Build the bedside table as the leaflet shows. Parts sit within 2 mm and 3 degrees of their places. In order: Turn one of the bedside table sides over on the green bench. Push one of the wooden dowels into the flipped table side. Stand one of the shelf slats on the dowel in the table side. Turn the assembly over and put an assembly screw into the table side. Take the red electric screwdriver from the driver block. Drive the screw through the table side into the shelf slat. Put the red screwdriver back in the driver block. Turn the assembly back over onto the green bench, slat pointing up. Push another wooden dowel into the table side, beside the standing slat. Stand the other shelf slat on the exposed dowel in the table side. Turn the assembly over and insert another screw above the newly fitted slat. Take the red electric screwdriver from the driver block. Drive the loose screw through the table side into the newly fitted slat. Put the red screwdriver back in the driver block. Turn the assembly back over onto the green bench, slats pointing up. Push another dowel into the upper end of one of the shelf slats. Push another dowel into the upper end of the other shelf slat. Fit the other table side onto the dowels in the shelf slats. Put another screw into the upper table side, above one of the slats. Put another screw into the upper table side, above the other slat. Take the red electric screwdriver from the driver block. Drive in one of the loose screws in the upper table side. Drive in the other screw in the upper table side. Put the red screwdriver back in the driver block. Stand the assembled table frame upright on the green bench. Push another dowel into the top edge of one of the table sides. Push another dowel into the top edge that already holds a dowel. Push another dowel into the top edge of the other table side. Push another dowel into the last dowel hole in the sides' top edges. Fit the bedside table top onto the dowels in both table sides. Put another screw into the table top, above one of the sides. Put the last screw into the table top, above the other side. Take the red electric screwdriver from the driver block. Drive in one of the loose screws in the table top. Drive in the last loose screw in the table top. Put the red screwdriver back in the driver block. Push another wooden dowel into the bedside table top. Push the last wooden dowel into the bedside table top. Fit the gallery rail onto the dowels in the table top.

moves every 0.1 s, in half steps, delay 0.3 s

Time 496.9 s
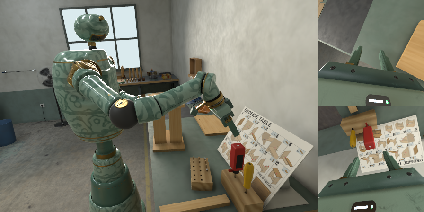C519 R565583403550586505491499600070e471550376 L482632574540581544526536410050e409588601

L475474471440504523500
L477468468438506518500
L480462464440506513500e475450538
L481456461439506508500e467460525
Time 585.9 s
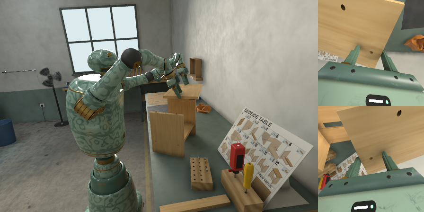C519 R529578521543590512521477595062e467514455 L550578588527590467538521590062e475565625

B497496498
B497496498
B497497498
B498497498
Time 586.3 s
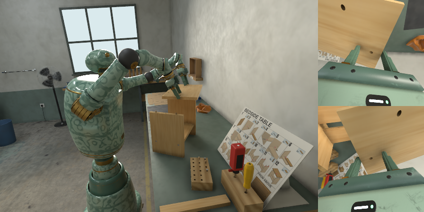C519 R527578518543590512522477595062e465514453 L549578585527590467539521590062e475565623

B498497499
hold
B499499499
hold
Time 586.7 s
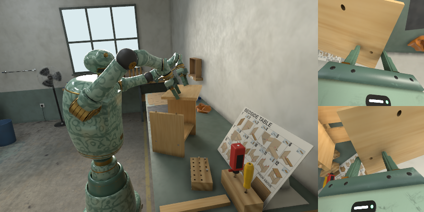C519 R526578516543590511522477595062e464514451 L548578583527590467540521589062e474565621

B499499499
B496494497
B489484491
B481474485
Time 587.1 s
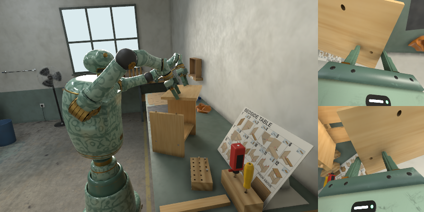C519 R526578516543590511523477595062e463514450 L548578582527590467540521589062e474565620

B474467481
B471464479
B472464480
B476469482
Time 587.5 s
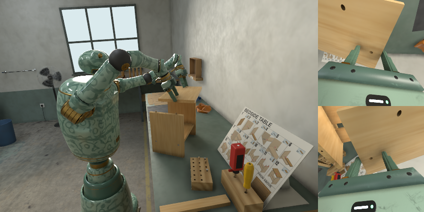C519 R520579504543590510526477594062e456514443 L544578570526590466543521588062e472565613

B482476486
B490486492
hold
hold
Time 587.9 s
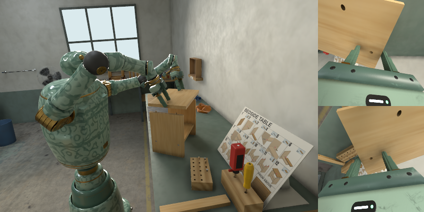C519 R506578482544590508531477592062e439514425 L534578547524590465548521585062e464565594

hold
hold
hold
hold
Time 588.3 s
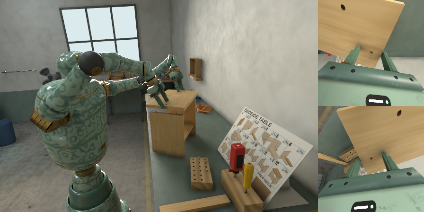C519 R504579481544590507532477592062e435514421 L533578545523590464548521585062e463565590

hold
hold
hold
hold
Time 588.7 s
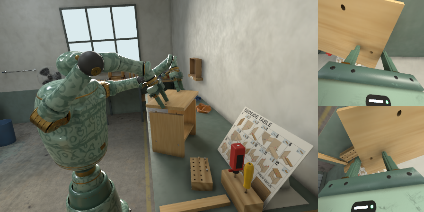C519 R504578480544590507532477592062e435514421 L533578544523590464548521585062e463565589

hold
hold
hold
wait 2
R498502520 L488502477491506501500
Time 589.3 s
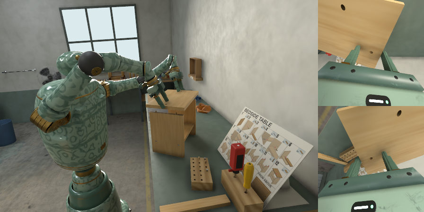C519 R504578480544590507532477592062e435514421 L533578544524590464548521585062e463565589

R497514522508498496500 L488514479
R497520522 L487520481
R497518522508498496500 L488518479492506500500
R498514520 L488514477
R501508517 L488508477491506501500
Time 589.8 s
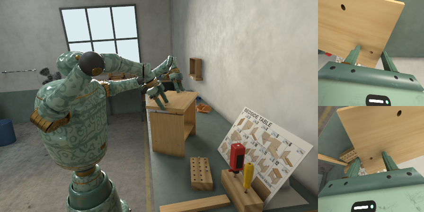C519 R503582481544590507532477592062e436515422 L532582545524590464549521585062e462567591

R501504517 L489506476
R501502517 L491504476
R502502515 L491504476
R500506515508498496500 L493506477
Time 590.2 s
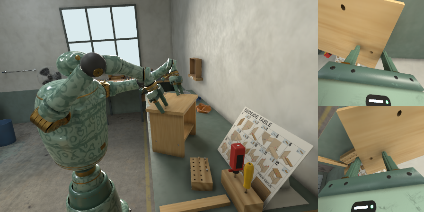C519 R503586481544590507532477592062e437516422 L532585545524590464549521585062e461570592

R500510513 L492510479
R500512513 L494514479
R501514511 L494516479
R501518509 L495518482
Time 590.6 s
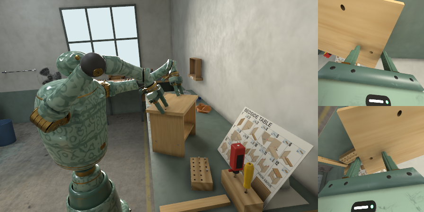C519 R503587481545589507532477592062e437516422 L532586545525590464549521585062e461570592

R500520508 L495520482
R500522506 L497522482
R500522506
hold
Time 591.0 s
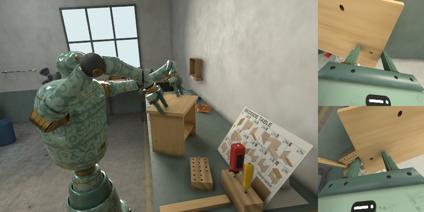C519 R503587481546588508532475592062e437516422 L532587545525589463549521584062e460571593

hold
hold
hold
hold
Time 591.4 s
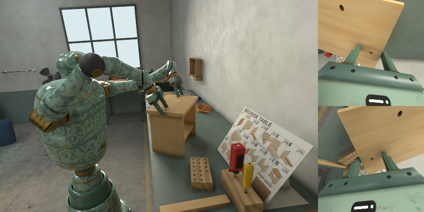C519 R503588481547588509531473591062e437516421 L532587545525589462549522584062e460572593

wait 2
R495510496 L498508493
R491496489 L497494501
R490466484 L500464506
R490436484 L500436508
R492450491 L496452507
R496482499 L499484504
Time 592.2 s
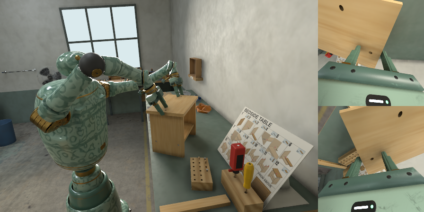C519 R502587480546588510531474591060e435515418 L532587546523589461550524583060e461570592

L502500501
hold
hold
hold
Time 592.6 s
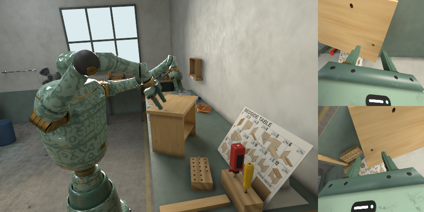C519 R501579478546588510531473591060e433513417 L532579547523589460551524583060e462566591

hold
L499500502
L497498501
hold
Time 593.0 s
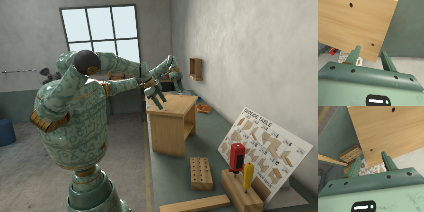C519 R501579478546588510531474591060e433513417 L532578547522589460551524583060e462566591

hold
hold
R486504472501490509500
R472512443502480520460
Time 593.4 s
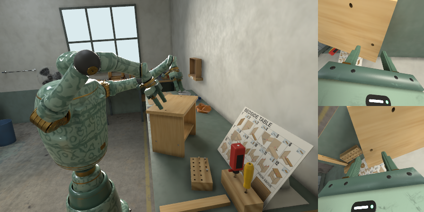C519 R501579478546588510531474591060e433513417 L532578547522589460551524583060e462566591

R462526415502468528460e502536400
R456540400501460532477
R456556400501456532500
R459568403500454527500
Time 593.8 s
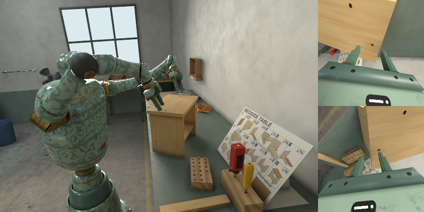C519 R496581468533593516521476595020e434517403 L532578547522589460551524583060e462566591

R460574406497454524500
R460578408495454522500
R462580408495454517500
R464580409494456513500e486554452
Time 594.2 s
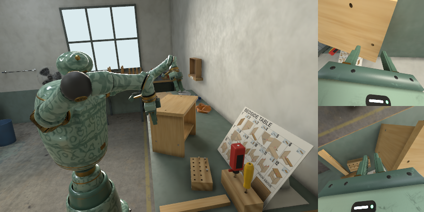C519 R489593449511597522497478597019e434528387 L532578547522589460551524583060e462566591

R464580409495458511500e480546456
R464580409493458510500e482550459
R464578409491458508500e478552462
R465578410490460505500e477548466
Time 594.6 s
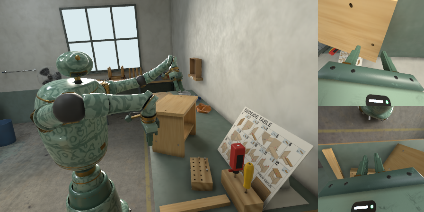C519 R480613426491598518463480591019e430544372 L532578547522589460551524583060e462566591

R465578410489462503500e476544469
R464578409489462503500e474544471
R465576410487464502500e469540471
R466576408485466502500e472538476
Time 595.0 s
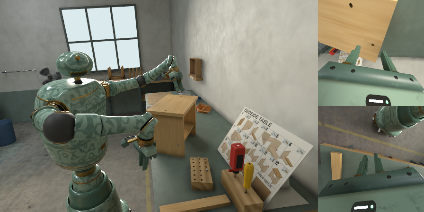C519 R473630407483598507438483577019e425555364 L532578547522589460551524583060e462566591

R466576408483466501500
R466576408483468501500
R464574407481468500500
R465574405479470500500
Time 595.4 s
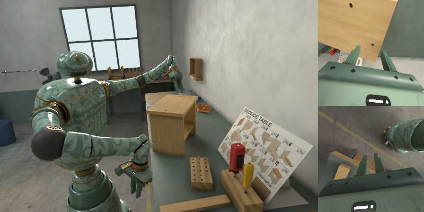C519 R465647386481598492420489559019e418564358 L532578547522589460551524583060e461566591

R465572405477470501500
R466568408475472500500
R470558421477476499500e473536492
R477544440482482498500
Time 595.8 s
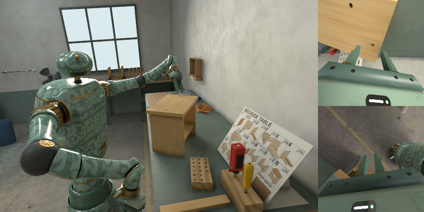C519 R458664366484595474409495540019e412572355 L532578547522589460551524583060e462566591

R487524467490490499500
hold
hold
hold
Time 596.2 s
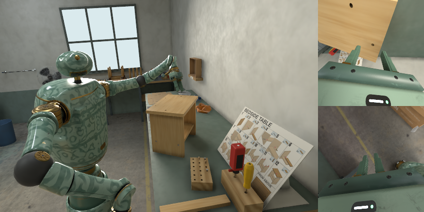C519 R452674352488591460404499528019e408578353 L532578547522589460551524583060e461566591

hold
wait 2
R502500501
hold
hold
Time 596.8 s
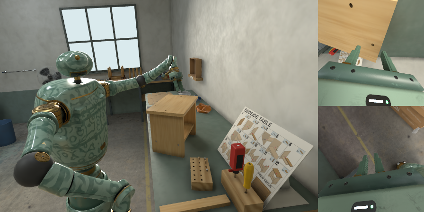C519 R453674352488591459404500528019e408578353 L532578547522589460551524583060e461566591

hold
R500494500 L498496499
R500484500e488498498 L498486499e498486499
R500472500501500498500e483492501 L497472501e494470498
R497462501e482478503 L496458501e492456498
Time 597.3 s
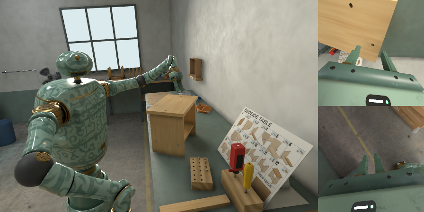C519 R453673352488591459404500528019e408578353 L532578547522589460551524583060e462566591

R497452501e484472503 L496450501e493450496
R500448500e483472501 L497446501e494448492
R500456500e487472502 L500456500e495456494
R498464499e492474504 L501464498501500498500e495462494
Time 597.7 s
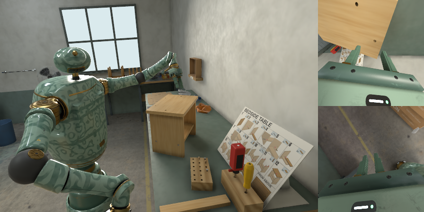C519 R453665353489591460404501528019e404574354 L531570547523589460551524583060e460557590

R500466500e494474506 L500466500e495464496
R500462500e494470506 L499462502e495460494
R499460502e494468506 L497460501e495456494
R499456502e492466506 L498456499e496454492
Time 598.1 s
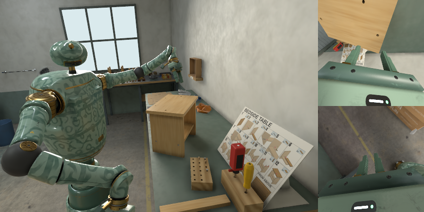C519 R453656352489591460404500528019e402568354 L532561547523589460551524583060e459548589

R497456501e492466506 L500456500e496452492
R498458499e494466506 L500458500e496454492
R500456500e494466505 L500456500e496452492
R500458500e492470504 L500458500e498456493
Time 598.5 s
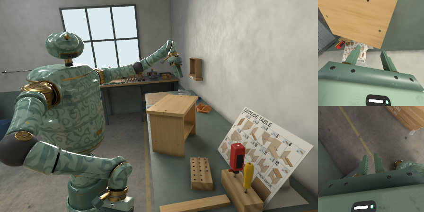C519 R453647353489591460404500528019e400560356 L532552547523589460551524583060e458538587

R500462500e492474504 L500462500e498460493
R498464499e494474506 L500464500e498462493
R497470501e495476509 L500472500499500502500e497464495
R499482502e498488508 L500484500e497474497
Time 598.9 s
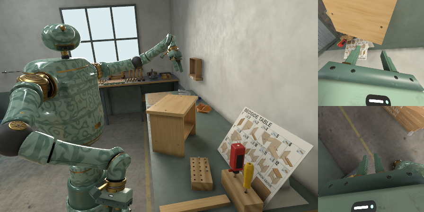C519 R453638352489591460404500528019e398553356 L532543547523589460551524583060e458528586

Re497502503
hold
hold
hold
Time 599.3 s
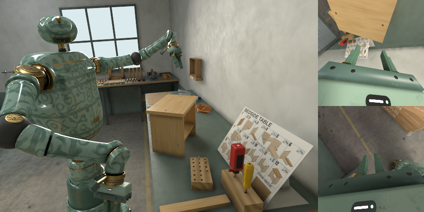C519 R453634353489591460404500528019e397551358 L532539547522589460551525583060e457523585

hold
B500500502
B503500510
B507501523
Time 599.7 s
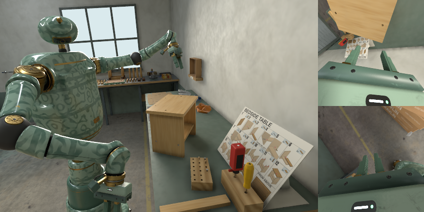C519 R453634353489591460404500528019e397551358 L532539547522589460551525583060e457523585

B510501537
B513501550
B516501560
B519501567
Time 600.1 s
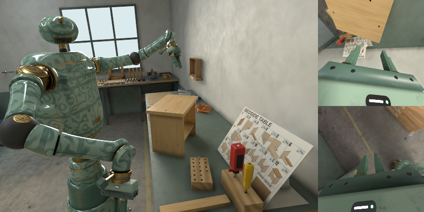C519 R464634358492591459402501521019e408551360 L530539557525589462545524586060e454523590

B520501571
B520502573
B519502571
B518502566
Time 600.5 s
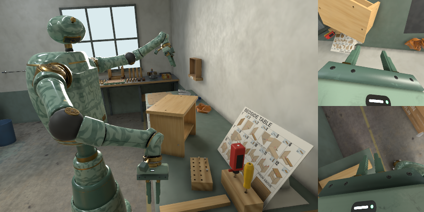C519 R496634378500591458400500502019e441551369 L521539586532589467528525593060e440523604

B516501558
B513501547
B510501535
B506500521
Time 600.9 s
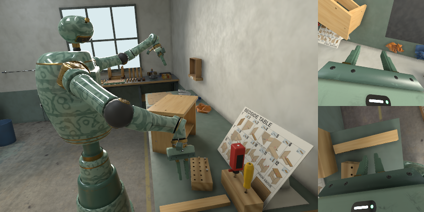C519 R523634406508591459402500482019e471551385 L507539615538589474509525597060e423523615

hold
hold
hold
hold
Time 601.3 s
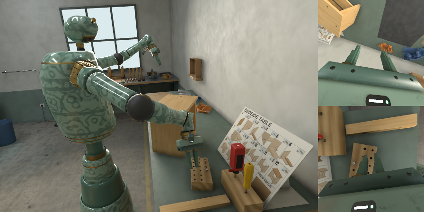C519 R531634416511591459403500475019e480551392 L500539624540589477502525597060e417523618

hold
R531498514
R562498524
R574498532
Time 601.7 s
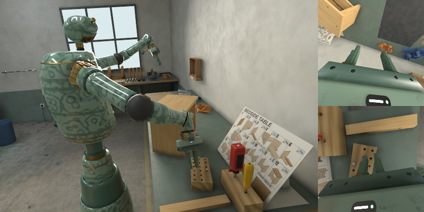C519 R531634416511591460403500475019e480551392 L500539623539589477502525597060e417523618

R570500530498500499500
R542498519
R514498509
hold
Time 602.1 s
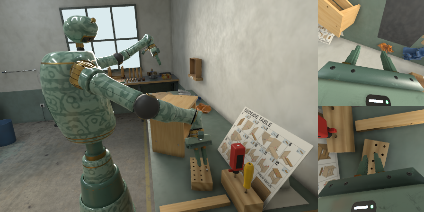C519 R544634421510591459403500475019e485553401 L500539623539589477502525597060e417523618

hold
hold
hold
R501500498
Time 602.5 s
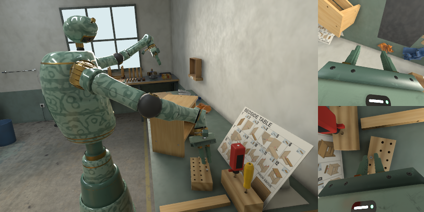C519 R547634422511591459403500475019e488554407 L500539623540589477502525597060e417523618

hold
hold
hold
hold
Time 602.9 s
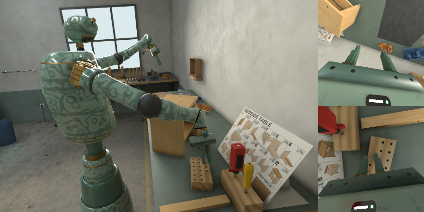C519 R547634422511590459403500475019e488555407 L500539623539589477502525597060e417523618

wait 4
R503524499
R505546497502500501500
R503546497
R501534498
R497518501
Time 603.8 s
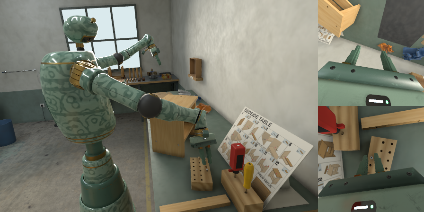C519 R548638422511591459403500475019e488557409 L500539623540589477502525597060e417523618

hold
hold
R501498498500500500481
hold
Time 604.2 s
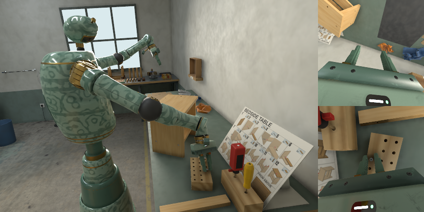C519 R548644422510591460403500475019e487560412 L500539623539589477502525597060e417523618

hold
hold
hold
hold
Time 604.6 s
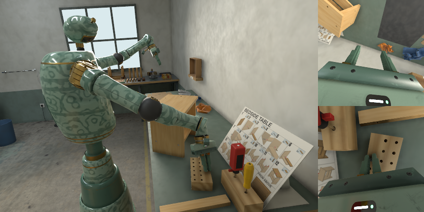C519 R548644422510591460403500475009e487560412 L500539623539589477502525597060e417523618

R500486500
R500470500
R498456499
R497444501
R501426504500496500500
R503414516499490502500
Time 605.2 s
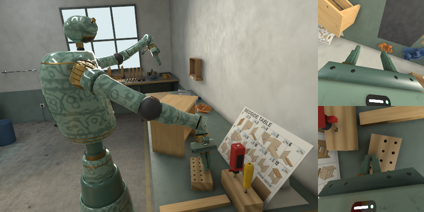C519 R548640422511591460403500475009e487557409 L500539623539589477502525597060e417523618

R508418547501472504500e512460495
R513426579502454507500
R514430595502446507500
R513432598503444505500
